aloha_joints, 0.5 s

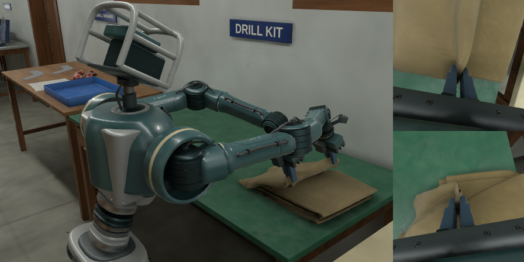R joints 93 14 -102 45 -95 62 -146, 716 -154 910, 45 0 -89, 0 -100 0, 8. L joints 99 -13 -104 66 87 -71 81, 501 -157 911, 32 -7 -94, -1 -100 8, 8. Torso joints 338. Base. Camera -409 -936 1519, 53 77 -35, 81 -58 -4
[1.735, -0.224, -1.813, 1.146, 1.523, -1.246, 1.411, 0.07, 1.619, 0.249, -1.775, 0.789, -1.659, 1.074, -2.540, 0.07, 0.338, 0.000, 0.000, 0.000]

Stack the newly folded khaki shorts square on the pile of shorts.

[1.736, -0.222, -1.812, 1.151, 1.522, -1.244, 1.413, 0.05, 1.620, 0.249, -1.776, 0.789, -1.661, 1.074, -2.538, 0.04, 0.338, 0.000, -0.047, 0.000]
